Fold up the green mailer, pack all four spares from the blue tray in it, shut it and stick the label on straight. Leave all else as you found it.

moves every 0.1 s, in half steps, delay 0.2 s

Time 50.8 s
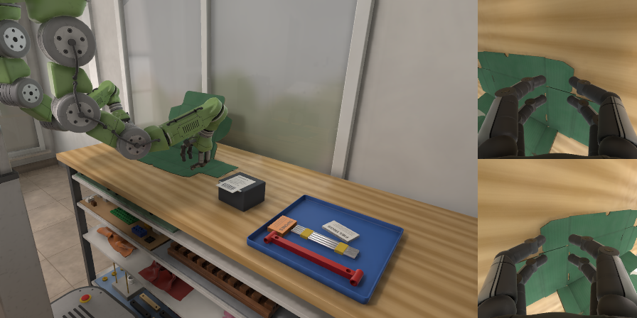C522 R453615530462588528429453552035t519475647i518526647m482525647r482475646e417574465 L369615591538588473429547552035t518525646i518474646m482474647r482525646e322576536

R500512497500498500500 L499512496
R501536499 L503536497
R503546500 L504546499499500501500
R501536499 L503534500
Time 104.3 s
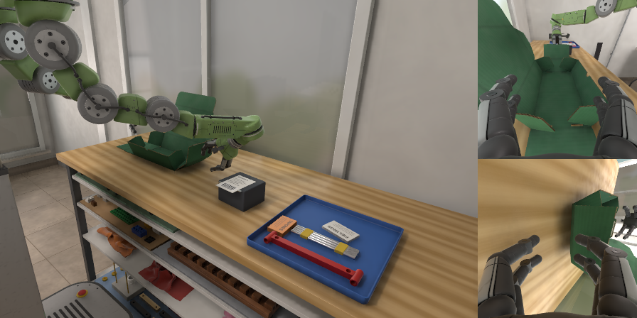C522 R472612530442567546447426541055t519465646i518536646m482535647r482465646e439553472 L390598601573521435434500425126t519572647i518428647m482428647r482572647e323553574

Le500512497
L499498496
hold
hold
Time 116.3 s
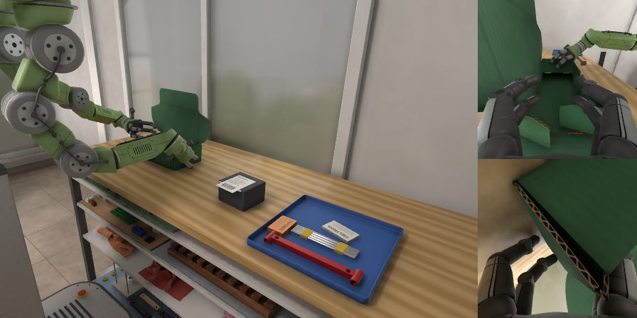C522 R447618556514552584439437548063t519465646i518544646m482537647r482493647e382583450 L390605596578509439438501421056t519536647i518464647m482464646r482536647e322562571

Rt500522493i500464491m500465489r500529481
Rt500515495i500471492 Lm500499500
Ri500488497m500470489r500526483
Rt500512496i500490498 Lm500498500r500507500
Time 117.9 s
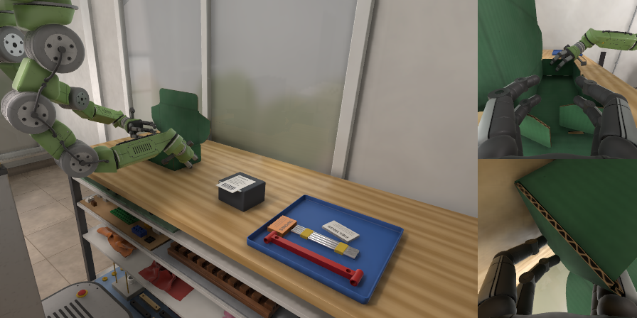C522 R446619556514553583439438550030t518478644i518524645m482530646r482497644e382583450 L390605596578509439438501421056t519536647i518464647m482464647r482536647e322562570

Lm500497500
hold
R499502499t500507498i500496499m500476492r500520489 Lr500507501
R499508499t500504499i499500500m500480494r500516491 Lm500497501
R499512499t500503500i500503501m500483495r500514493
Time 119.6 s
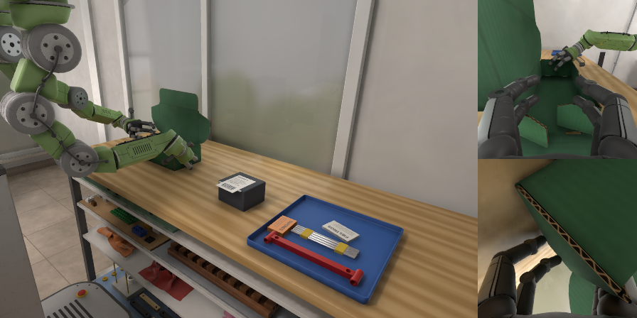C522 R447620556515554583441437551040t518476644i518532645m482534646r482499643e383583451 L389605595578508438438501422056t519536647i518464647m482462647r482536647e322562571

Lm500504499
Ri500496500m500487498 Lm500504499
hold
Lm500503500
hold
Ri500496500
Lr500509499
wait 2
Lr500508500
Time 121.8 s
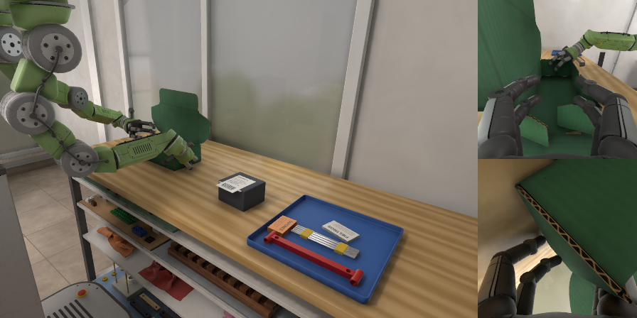C522 R447620556515554583441437551041t518475644i518532645m482534646r482500643e383583451 L389605595578508438438501422056t519536647i518464647m482464647r482537647e322562571

Lm500501500r500505500
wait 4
Lr500505499
hold
hold
hold
Lm500502499
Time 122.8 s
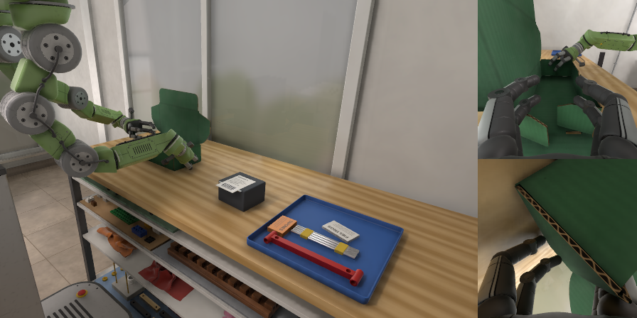C522 R447620556515554583441437551041t518475644i518532645m482534646r482500643e383583451 L389605595578508438438501422056t519536647i518464647m482464647r482536646e322562571

hold
hold
Lm500501500r500505501
hold
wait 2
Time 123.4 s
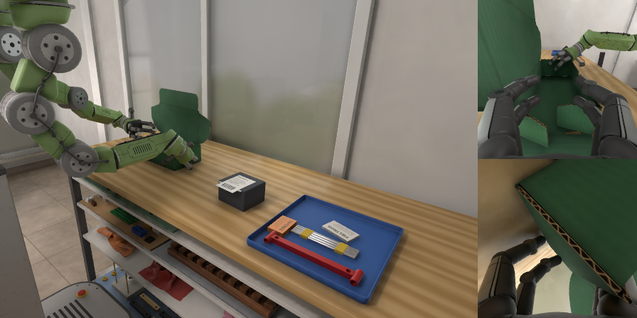C522 R447620556515554583441437551041t518475644i518532645m482534646r482500643e383583451 L389605595578508438438501422056t519536647i518464647m482464646r482536646e322562571

hold
hold
hold
Lm500501501
hold
hold
Lm500502500
hold
hold
hold
Lm500503499
hold
hold
hold
hold
hold
Lm500501500
hold
hold
hold
hold
Lm500501501
hold
hold
Lm500502500r500505500
hold
hold
hold
hold
hold
Lm500503499
hold
hold
hold
hold
Lm500501500
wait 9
Lm500501500
hold
hold
hold
hold
Lm500501501
hold
hold
hold
hold
Lm500502499
hold
hold
R497540500i500497500m500488498r500504498
R497530500t500499501m500489499
R497526500i500498501r500503499
Rt500499501i500499501m500490499
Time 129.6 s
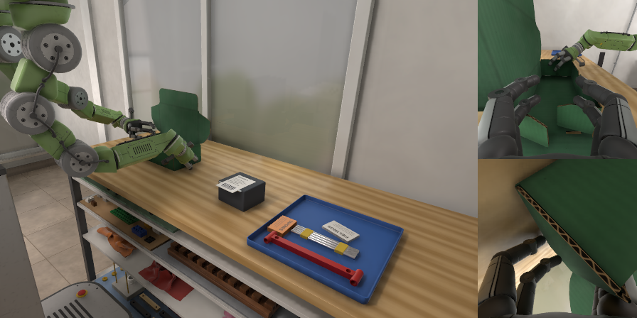C522 R447620556514554583441437551041t518475644i518532645m482534646r482499643e383583451 L390605595578508438438501422056t519536647i518464647m482464646r482536647e322562571

Rt500499500r500503499
R503502503500500500500i500498500 L503502503500500500500r500503500
Lm500499500
Lr500502500
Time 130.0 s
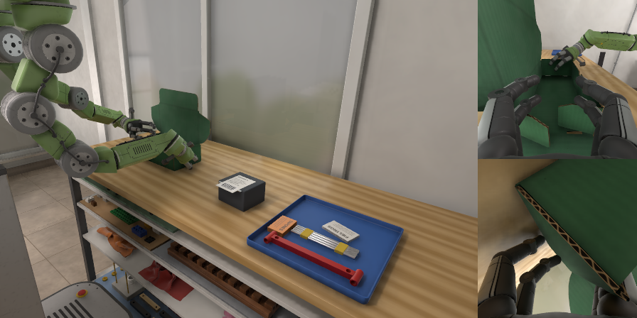C522 R447620556514553583441437550044t518474645i518533646m482534646r482498643e383583451 L390605596578508438438501422056t519536647i518464647m482465646r482538647e322562571

R500506497 Lr500499500
Lm500497500
Lm500497501r500497500
Lr500497500
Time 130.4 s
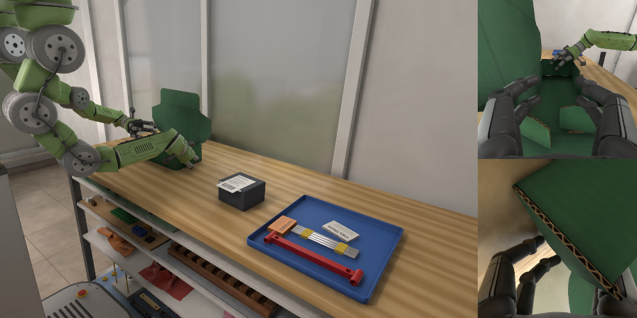C522 R447620556514554583441437551043t518473645i518532646m482533646r482498644e383583451 L390605597578509438438501421056t519536647i518464647m482466646r482540647e322562571

Rm500492499 Lr500497500
Lm500498500r500496500
R497504494494498497500
R496500493486494494500 Lr500496500
R494500494482490493500r500503498 Lr500496500
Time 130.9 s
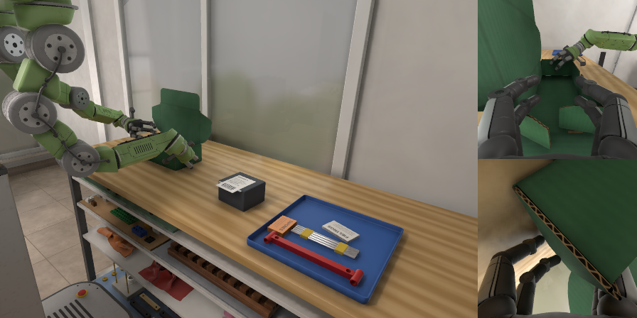C522 R447620556514554583441437551043t518473645i518532646m482533646r482498644e383583451 L390605597578508438438501421056t519536647i518464647m482464647r482538647e322562571

R496502499477490494500
R497504500475492494500
R497506500475494494500 Lr500497500
R499506501475494494500i500501500
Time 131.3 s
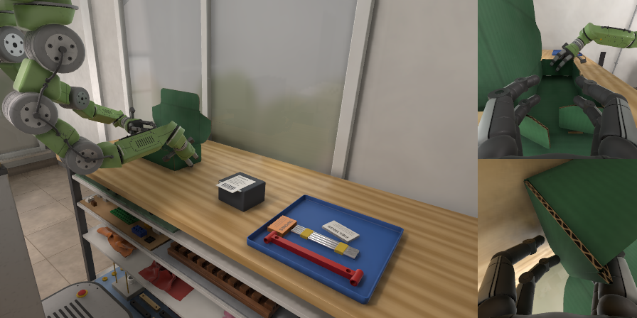C522 R447619555512566574434449556042t518473645i518531646m482532646r482497644e386581454 L390605597578509438438501421056t519536647i518464647m482463647r482536647e322562571

R499508501475494494500 Lm500500499
R499508501475494494500r500504499
R497508503473492496500i500499500 Lr500498500
R497508503472492494500i500499500
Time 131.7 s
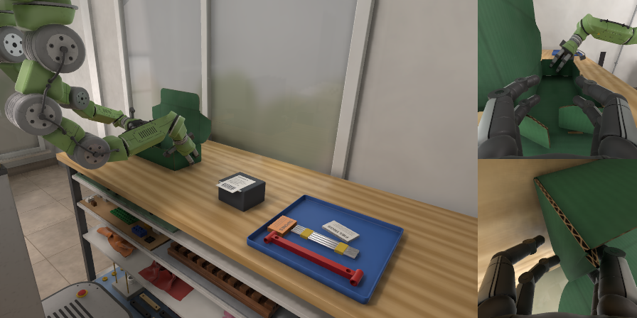C522 R447619555513576564430461560044t518473645i518533646m482531646r482497643e388579457 L390605596578508438438501421056t519536647i518464647m482464646r482535647e322562571

R497510503472494494500
R497510503473494496500 Lm500500501
R497510503473492496500 L499504496r500499500
R497512503473492496500
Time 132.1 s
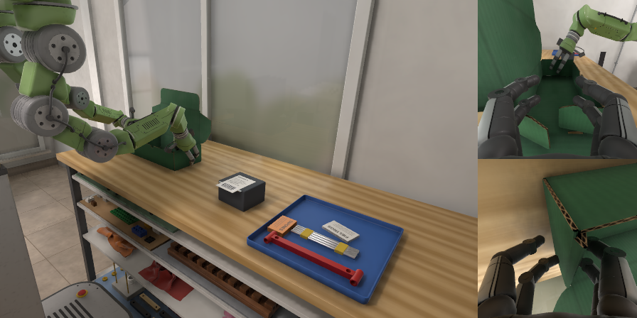C522 R447620555514587548426477563045t518473645i518534646m482531646r482496644e393575464 L390605596578508438438501421056t519536647i518464647m482464646r482535647e322562571

R497512503473492493500
R496512501479494496500
hold
Lr500500499
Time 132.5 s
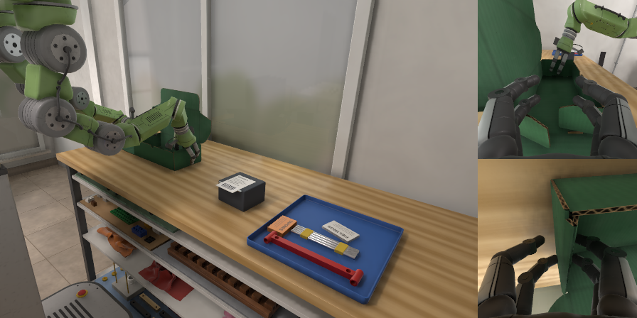C522 R447620556515593534423490562045t518473645i518534646m482530646r482495645e395573471 L390605596578508438438501421056t519536647i518464647m482464647r482535647e322562571

hold
hold
Lm500501500
Lr500500501
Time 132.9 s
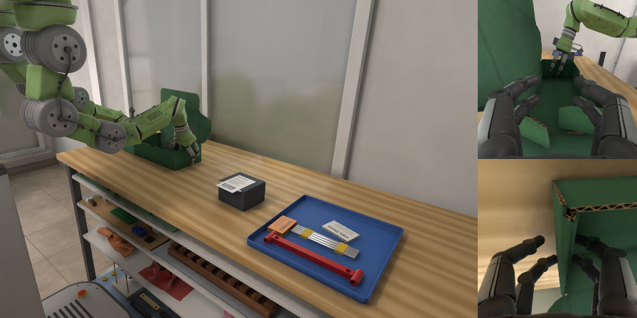C522 R447620556515593533423490562045t518473645i518534646m482530646r482494645e396572471 L390605596578508438438501421056t519536647i518464647m482464647r482535646e322562571

hold
Lr500500501
Lm500500499
hold
Rt500505499i500488498m500487497r500515493
Rt500515495i500475493m500474491r500526484
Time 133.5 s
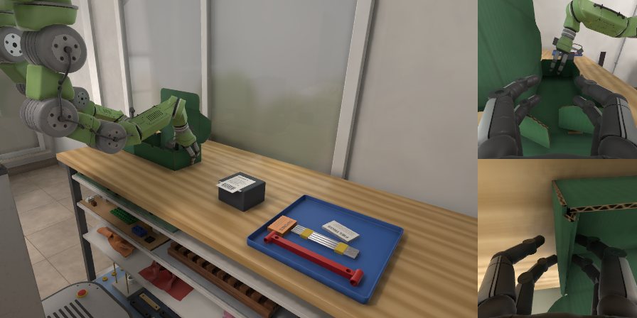C522 R447620556515593533422490562045t518473645i518534646m482530646r482494645e396572471 L390605596578508438438501421056t519536647i518464647m482464646r482536647e322562571

Rt500519493i500468489m500466487r500532478
Ri500471490
Rt500505498m500473489r500530481 Lm500500501
Rt500500501i500480492
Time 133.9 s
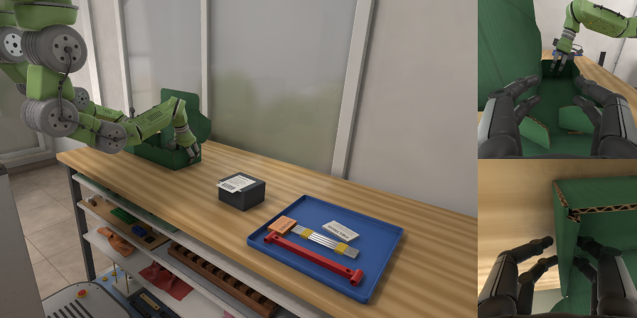C522 R447621555515593532423491563015t518491639i518522644m482521644r482497642e396572471 L390605597578508438438501421056t519536647i518464647m482465646r482536647e322562571

Lm500499501r500500499
hold
hold
hold
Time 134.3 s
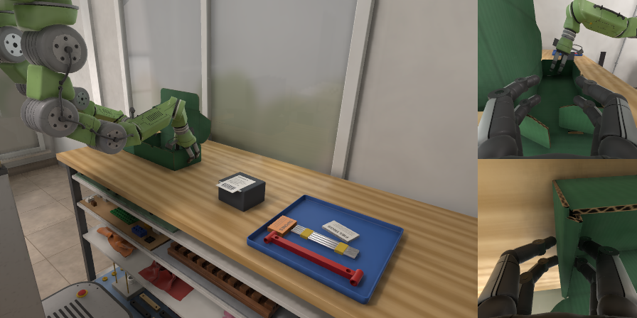C522 R447621555515593532423491563014t518491640i518521644m482521644r482497642e395573471 L390605597578508438438501421056t519536647i518464647m482464647r482536647e322562571

Lr500499500
hold
hold
Lr500499501
Lm500500499
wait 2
Lm500499500
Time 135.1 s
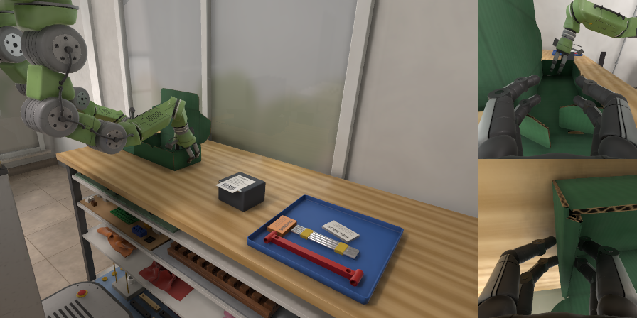C522 R447622555515593532423491563014t518491640i518521644m482521644r482497642e395573471 L390605597578509438438501421056t519536647i518464647m482465646r482536647e322562571

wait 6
Lm500499501r500499499
hold
hold
Lm500499500
hold
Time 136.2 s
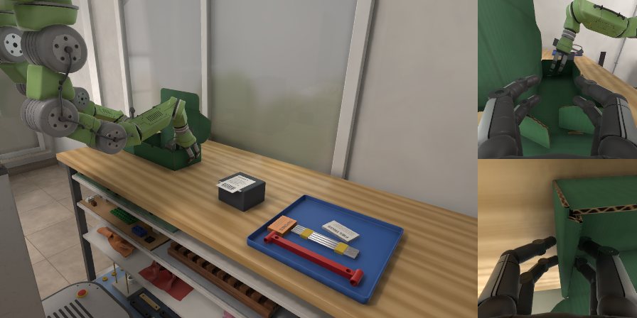C522 R447622555515593532423491563014t518491640i518521644m482521644r482497642e395573471 L390605597578509438438501421056t519536647i518464647m482464647r482536646e322562571

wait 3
Lr500500501
hold
hold
Lm500500499
hold
hold
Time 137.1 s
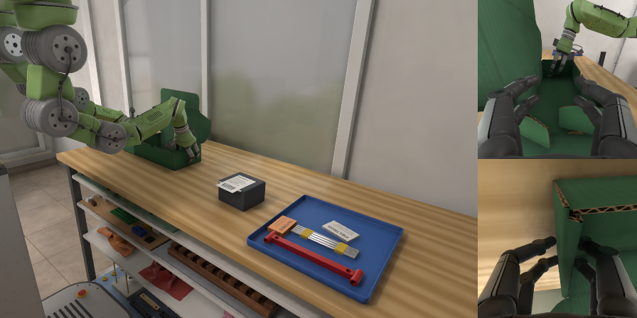C522 R447622555515593532423491563014t518491640i518521644m482521644r482497642e395573471 L390605597578509438438501421056t519536647i518464647m482464646r482536647e322562571

Lm500499500
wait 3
Lm500499501
Lr500499499
hold
hold
Lr500499500
hold
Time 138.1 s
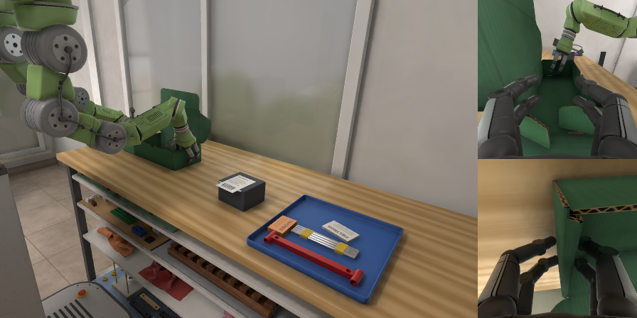C522 R447622555515593532423491563014t518491640i518521644m482521644r482497642e395573471 L390605597578509438438501421056t519536647i518464647m482464647r482536646e322562571

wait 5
Lm500500499r500499501
hold
hold
Lr500499500
hold
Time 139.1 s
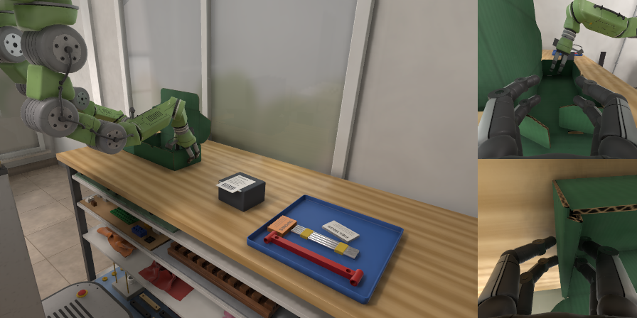C522 R447622555515593532423491563014t518491640i518521644m482520644r482497642e395573471 L390605597578509438438501421056t519536647i518464647m482464646r482536647e322562571

hold
hold
Lm500499501
hold
hold
Lr500499499
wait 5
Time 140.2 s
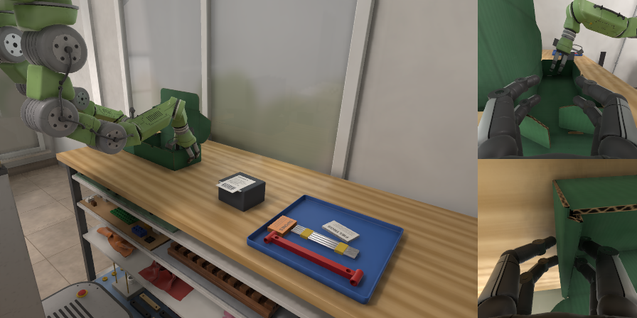C522 R447622555515593532423491563014t518491640i518521644m482520644r482497642e395573471 L390605597578509438438501421056t519536647i518464647m482464647r482536646e322562571

hold
Lm500500499
Lr500500501
hold
Lm500499500
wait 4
R496500501508498497500 L497510489499502501500m500499501
R497500503518500493500t500495501i500489496m500483493r500523487 L496518484
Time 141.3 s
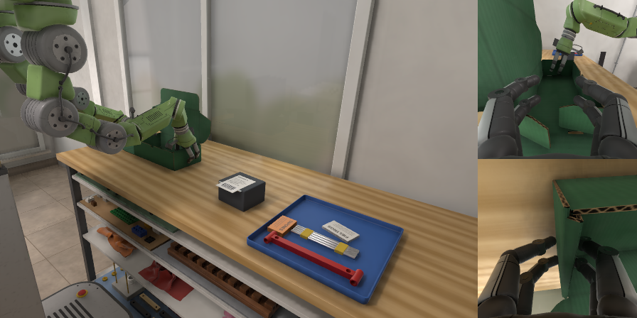C522 R447622555515593532423491563014t518491640i518521644m482520644r482497642e395573471 L390605597578509438438501421056t519536647i518464647m482464646r482536647e322562571

R499498501525500492500t500492503i500495498m500489496r500519491 L496518484497502503500
R500496503527502490500t500490503i500499499m500493497r500516493 Lr500500499
R501496504527502490500t500492503i500502500m500495498r500514494
R501494507527502490500t500494502i500503501m500497498r500512495
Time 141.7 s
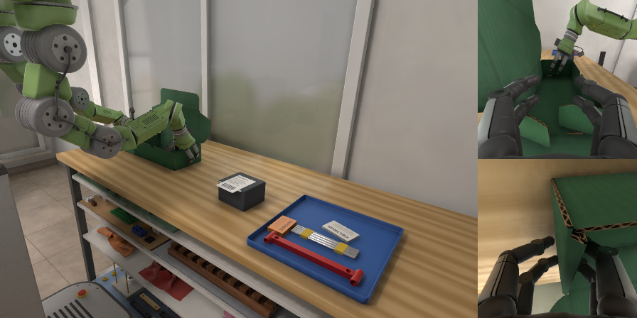C522 R447621556520589542423487563018t518487641i518520644m482521644r482496643e392575466 L390605596578509438438501422056t519536647i518464647m482462647r482534647e322562570

R501496504527502490500t500495502i500504502m500497499r500510496 Lm500502500r500502500
R501494504527502490500i500504501m500497499r500509496 Lr500503500
R500498503518502493500t500497501i500504501m500497500r500507497 Lm500502499
R500502503t500498500m500497499 Lr500503501
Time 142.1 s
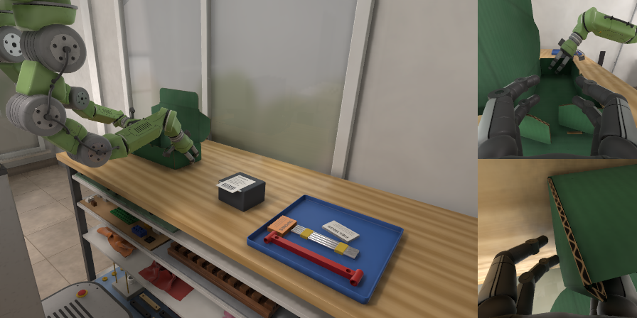C522 R447621556527576558424480561032t518477645i518525645m482525645r482498644e386580456 L390605596578509438438501422056t519536647i518464647m482463647r482534646e322562571

R500508503i500502500m500497499r500506497
R500508503i500502500r500506497 Lr500504501
Rm500497499
Rt500499500 Lr500504500
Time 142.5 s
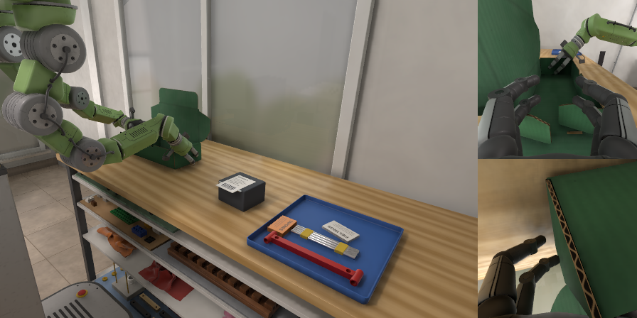C522 R448621557529572562424479561037t518475645i518528645m482526645r482497644e385581455 L390605596578509438438501422056t519536647i518464647m482465646r482534646e322562571

Lr500505500
hold
Lm500498501
hold
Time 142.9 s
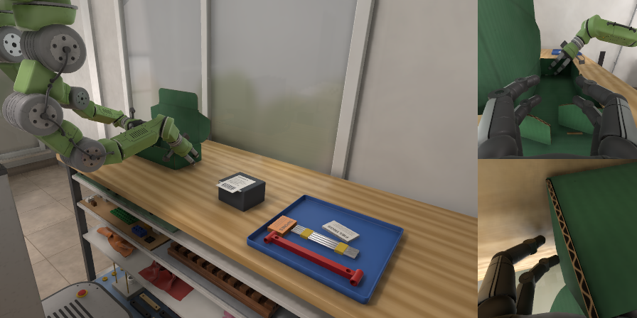C522 R448622557530572562424479561039t518474645i518529645m482526645r482497644e385581455 L390605596578509438438501422056t519536647i518464647m482465647r482534647e322562571

Ri500501500m500497499 Lr500506501
Lm500498500
hold
Lm500497500r500506500
hold
hold
Lr500507500
Lm500497500
Lm500496500
hold
hold
Lr500507499
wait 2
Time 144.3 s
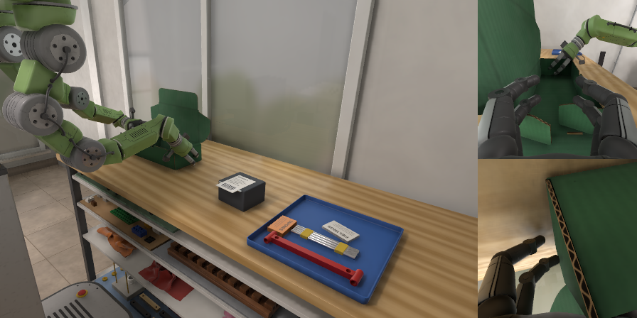C522 R448621557530572562424479561040t518474645i518530645m482527645r482497644e385581455 L390605596578509438438501422056t519536647i518464647m482464647r482535647e322562571

Lm500496500r500508500
hold
hold
Rr500506497
Lr500509501
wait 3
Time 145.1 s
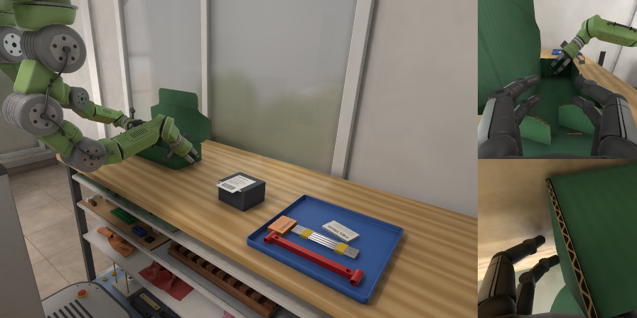C522 R448621557529572562424479561040t518474645i518530645m482527645r482497644e385581455 L391605596578509438438501422056t519536647i518464647m482464647r482536646e322562571

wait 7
Lm500495500
hold
hold
hold
hold
hold
Lm500496500
hold
R501496504
R504490507
R508488511
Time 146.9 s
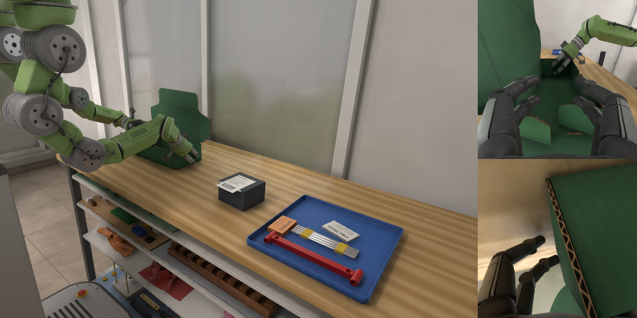C522 R448622557529572562424479561040t518474645i518530645m482527645r482497644e385581455 L391605596578509438438501422056t519536647i518464647m482464647r482536647e322562570

R511492514
R510500513r500505498
R504508507t500506500i500494500m500491499r500511498
R500510503
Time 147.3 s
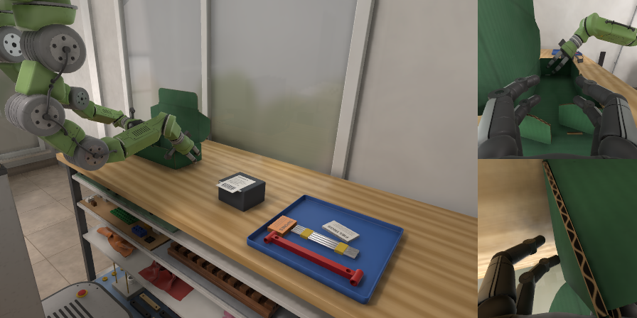C522 R449620559529572562423479561040t518474645i518530645m482527645r482498644e387580457 L390605596578509438438500422056t519536647i518464647m482464647r482536647e322562571

Rr500510497
hold
Ri500499499r500510495
hold
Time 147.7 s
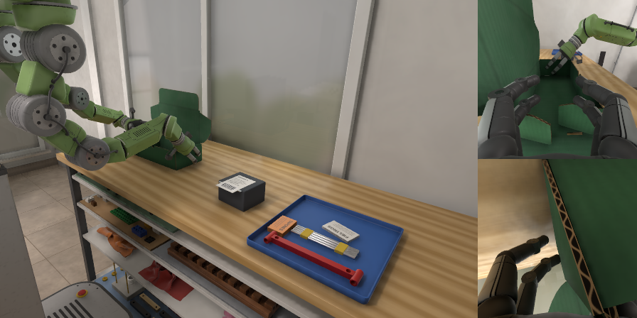C522 R450621559530572563424479561030t518480645i518526645m482526646r482499645e387580458 L391605596578509438438501422056t519536647i518464647m482464647r482536647e322562570

Lm500497500
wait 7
Lm500498500
hold
Ri500498500m500491498
Rt500508496i500486496m500480493r500520488
Rt500517492i500474490m500468486r500531478
Rt500517492i500473488m500466484r500532476
Rt500509496i500478490m500469485
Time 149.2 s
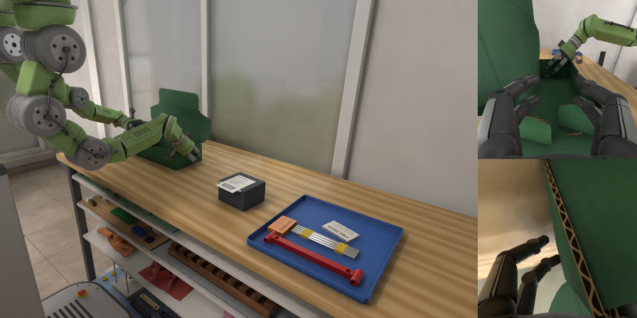C522 R450621559530572563424479561026t518482644i518524645m482525646r482500645e387580457 L391605596578509438438501422056t519536647i518464647m482464647r482536647e322562570

Rt500503499i500481491
Rt500503499
hold
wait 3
R497506500 Lm500497500r500507500
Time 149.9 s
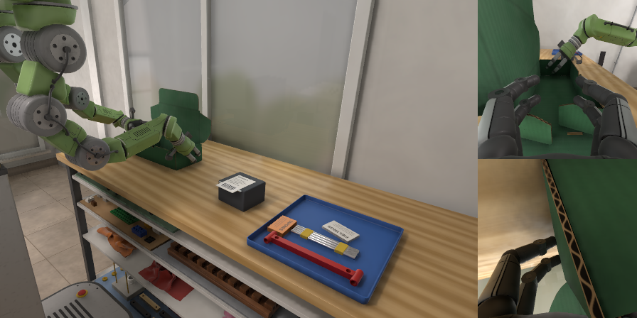C522 R450621560530572563424479561008t518493639i518517643m482521645r482500644e387580458 L391605596578509438438501422056t519536647i518464647m482464647r482536647e322562570

R497510500
R497514500
R497518500r500531478
R496522499
R496526499i500484493
Rr500530479
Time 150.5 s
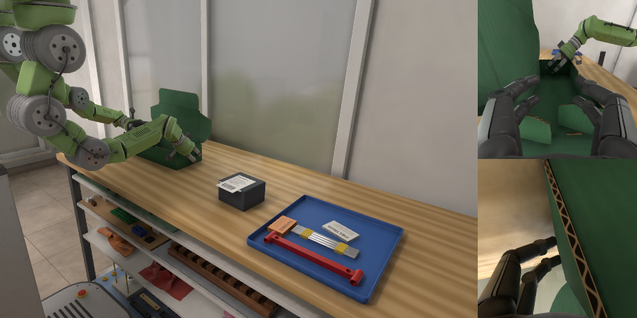C522 R450621560530571563424478561005t518494639i518515642m482520644r482501643e387581458 L391605596578509438438501422056t519536647i518464647m482464647r482535647e322562571

Rm500471487 Lr500509500
R496526499
hold
Lm500499500
hold
Rm500472487 Lr500510500
R494530500t500497501i500491496m500479491r500524485
R494534500t500494503i500496499m500483494r500520489
R496540499t500492504i500499500m500487496r500517492 Lm500500501r500511500
